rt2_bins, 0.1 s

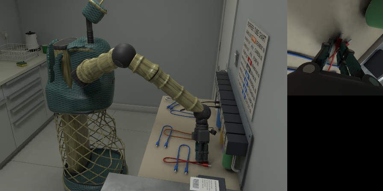R 812 -582 859, 6 -35 -94, 25 -90 35, 22. Base. Camera 689 -1680 1688, -14 90 -41, 99 16 0

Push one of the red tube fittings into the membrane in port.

0 128 128 128 128 128 128 191 128 128 128
